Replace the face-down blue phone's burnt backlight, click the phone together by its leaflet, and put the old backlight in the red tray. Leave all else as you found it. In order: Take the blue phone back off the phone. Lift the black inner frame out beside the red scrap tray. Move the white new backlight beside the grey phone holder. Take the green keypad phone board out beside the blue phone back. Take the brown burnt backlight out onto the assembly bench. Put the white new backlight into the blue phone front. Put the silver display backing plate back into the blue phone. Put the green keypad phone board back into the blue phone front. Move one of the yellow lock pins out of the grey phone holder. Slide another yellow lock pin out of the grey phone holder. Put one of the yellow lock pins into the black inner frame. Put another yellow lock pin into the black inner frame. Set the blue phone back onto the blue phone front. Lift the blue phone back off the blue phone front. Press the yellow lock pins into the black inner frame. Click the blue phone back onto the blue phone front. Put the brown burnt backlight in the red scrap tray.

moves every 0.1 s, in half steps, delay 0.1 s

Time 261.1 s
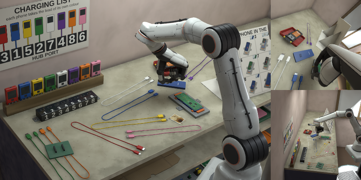C534 R564766659504599490587501549000t525555654i527575657m509562597r486558587l469557579e586662565

R505494540497466492500
R507496548495468490500
R510496549495468490500
R512496549495466490500
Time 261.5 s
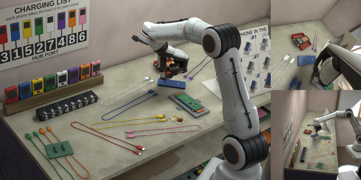C534 R565766669514598489571498570000t525555654i527575657m509562597r486558587l469557579e587662566

R511494547495466490500
R511496547495468490500
R511494547495468490500
R512494549495466490500
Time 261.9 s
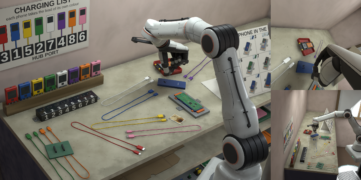C534 R568765679524596489551497586000t525555654i527575657m509562597r486558587l469557579e587665571

R514494549495466490500
R513496547495466490500
R513498547497466490500
R516496549497466490500
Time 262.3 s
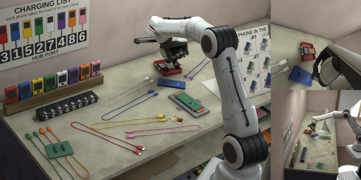C534 R571764691535593491527499596000t525555654i527575657m509562597r486558587l469557579e588668575

R520498553499468488500
R526500558505470484500
R531504564509472481500
R531504562509474483500
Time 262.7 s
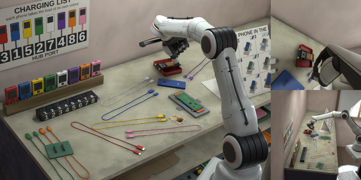C534 R576764704547588500503498600000t525555654i527575657m509562597r486558587l469557579e589671580

R530504554509478485500
R523502538509484489500
R518500525507488491500
R511498511
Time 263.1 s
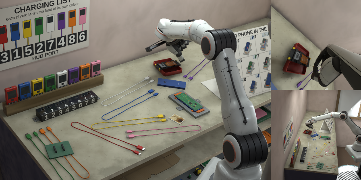C534 R582765715555583512488494599000t525555654i527575657m509562597r486558587l469557579e590675584

R504498504
hold
hold
hold
hold
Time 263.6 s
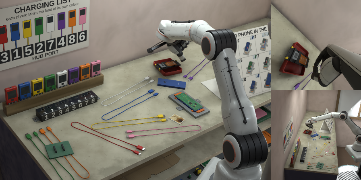C534 R582765716556582514486493599000t525555654i527575657m509562597r486558587l469557579e590675585

hold
R500496496
hold
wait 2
R500510496
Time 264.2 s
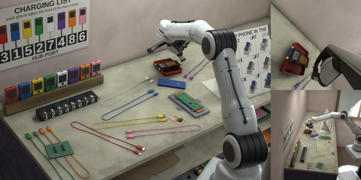C534 R582765716556582514486493599000t525555654i527575657m509562597r486558587l469557579e590675585

R500524496
R500526496
R500520496
hold
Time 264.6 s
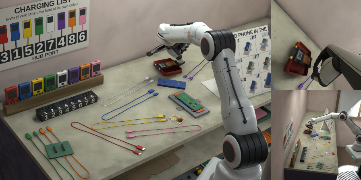C534 R582770716556582514486493599000t525555654i527575657m509562597r486558587l469557579e590676585

R502502496
hold
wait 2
R500500498
R500504498
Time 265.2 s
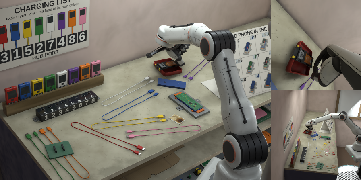C534 R582771716556582514486493599000t525555654i527575657m509562597r486558587l469557579e589677586

hold
hold
hold
hold
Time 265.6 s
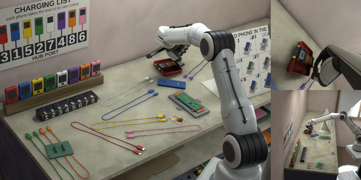C534 R582772716556582514486493599000t525555654i527575657m509562597r486558587l469557579e589677586

hold
R500500498
hold
R500500496
R502498496
hold
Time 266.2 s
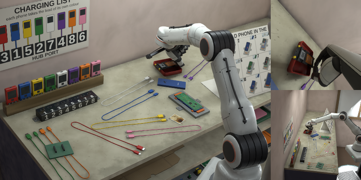C534 R582772716556582514486493599000t525555654i527575657m509562597r486558587l469557579e589677586

hold
hold
hold
hold
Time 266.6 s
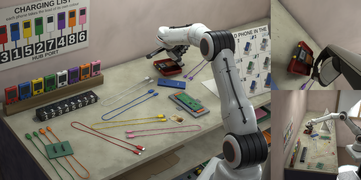C534 R582772716556582514486493599000t525555654i527575657m509562597r486558587l469557579e589677586

hold
hold
hold
R500500498
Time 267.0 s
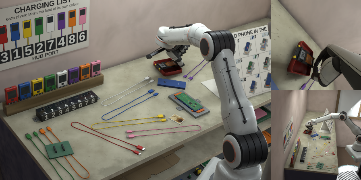C534 R582772716556582514486493599000t525555654i527575657m509562597r486558587l469557579e589677586

hold
R502500498
R502500498
hold
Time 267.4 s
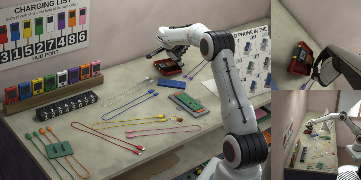C534 R582772716556582514486493599000t525555654i527575657m509562597r486558587l469557579e589677586

hold
hold
hold
hold
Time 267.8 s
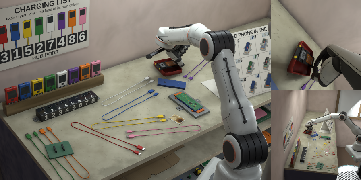C534 R582772716556582514486493599000t525555654i527575657m509562597r486558587l469557579e589677586

hold
hold
hold
hold
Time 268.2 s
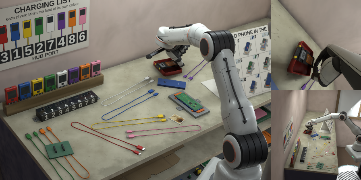C534 R582772716556582514486493599000t525555654i527575657m509562597r486558587l469557579e589677586

hold
hold
hold
hold
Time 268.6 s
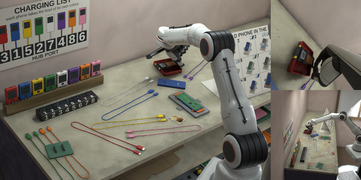C534 R582772716556582514486493599000t525555654i527575657m509562597r486558587l469557579e589677586

hold
hold
hold
hold
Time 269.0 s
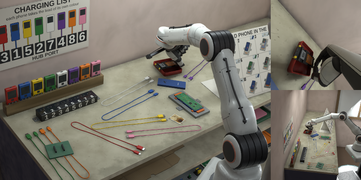C534 R582772716556582514486493599000t525555654i527575657m509562597r486558587l469557579e589677586

hold
hold
hold
hold
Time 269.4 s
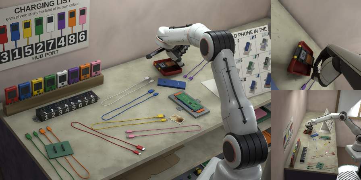C534 R582772716556582514486493599000t525555654i527575657m509562597r486558587l469557579e589677586

R502498498
R502494498
R502490498
R502488498
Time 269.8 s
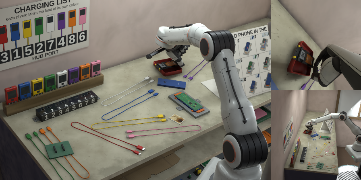C534 R582772716556582514486493599000t525555654i527575657m509562597r486558587l469557579e589677586

hold
R502496498
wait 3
R502500498
R502502498
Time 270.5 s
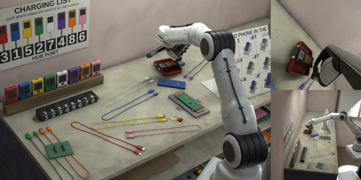C534 R582771716556582514486493599000t525555654i527575657m509562597r486558587l469557579e589677586

R502502498
hold
hold
hold
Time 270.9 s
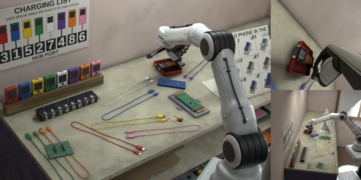C534 R582772716556582514486493599000t525555654i527575657m509562597r486558587l469557579e589677586

hold
R500500498
R500502498
hold
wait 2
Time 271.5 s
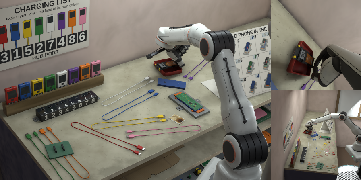C534 R582772716556582514486493599000t525555654i527575657m509562597r486558587l469557579e589677586

hold
hold
R502500498
R502502498
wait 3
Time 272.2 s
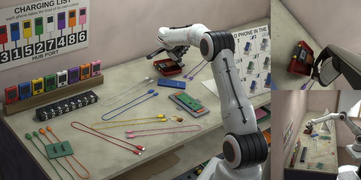C534 R582773716556582514486493599000t525555654i527575657m509562597r486558587l469557579e589678587

hold
hold
R500498496
R500500496
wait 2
R502498498
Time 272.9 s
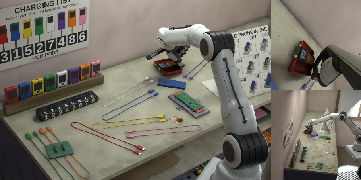C534 R582773716556582514486493599000t525555654i527575657m509562597r486558587l469557579e589678587

hold
hold
hold
Ri500499500
R500496498t501500500i500499500
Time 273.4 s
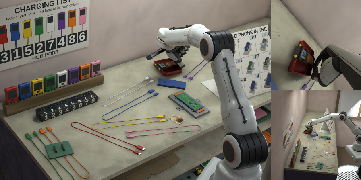C534 R582774716556582514486493599000t525555654i527575657m509562597r486558587l469557579e589678587

Rt500499500i500501500
Rt500498500i500502500
Rt499495500i499507500m500500502r500500501l500500501
Rt500494500i499509500m500500503r500500503l500500502
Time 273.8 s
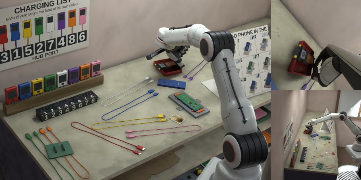C534 R582773716556582514486493599000t525554654i527576657m509562597r486558587l469557579e589678587

Rt500497500m500500503r500498504l500500502
Rt500499500i499503500m500500503r500499504l501500502
Rm500500503r500500503l501500502
Rm499500503r500501503l501500502
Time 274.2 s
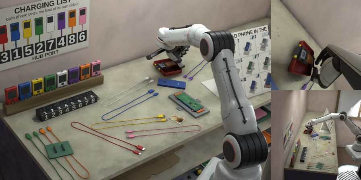C534 R582773716556582514486493599003t525549654i526585657m509562601r486557591l469557581e589678587

Rm499500503r500500502l500499502
hold
Rl501499501
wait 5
R502486498
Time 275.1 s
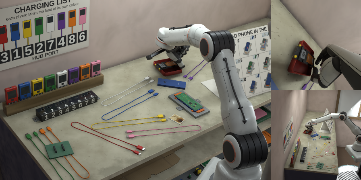C534 R582773716556582514486493599003t524549654i525585657m509562605r486557594l470556584e589678587

R500474498i501499500
R498464500498496504500
R496462502497494510500
R500470502491490519500i499500500
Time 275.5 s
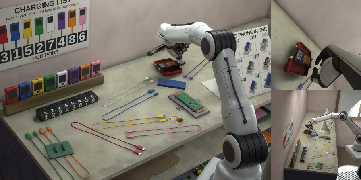C534 R582768717554583514484494599003t524549654i526585657m508562605r486557594l470556584e590676585

R502482502488484525500
R504484504490482529500
R504484504490482529500
R502486506490484529500m500500501
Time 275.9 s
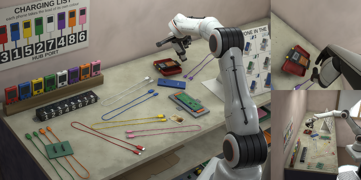C534 R581765717538592512474498596003t524549654i525585657m508562605r486557594l470555584e596672584

R502488506490484529500
R502490506490484529500
R503488508488482531500
R503488508488482531500
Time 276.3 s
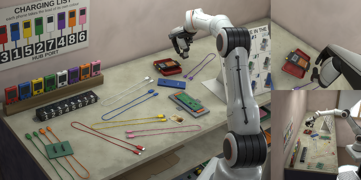C534 R580764719518598508462500592003t524549654i525585657m509562605r486557594l470555584e602673586

R503488508488482531500i501500499
R500492504492488523500
R500496500497496512500
Ri499500500
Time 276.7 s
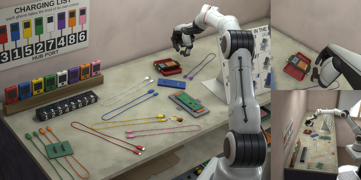C534 R579762720501600501452499588003t524549654i526585656m509562606r486557594l470555584e608678591

R500498498500500502500
R500498498
hold
hold
hold
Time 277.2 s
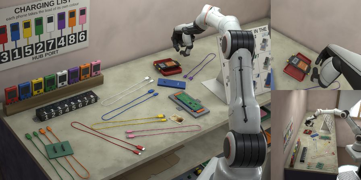C534 R579762720499600501452499588003t524549654i525585656m509562606r486557594l470555584e608678591

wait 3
Rt500499502i499502503m500500501
Rt500490511i498515515m500501512
Rt499467521i501537522m498518546
Rt501448519i507552516m497558566
Rt500451508i505541504m498573553
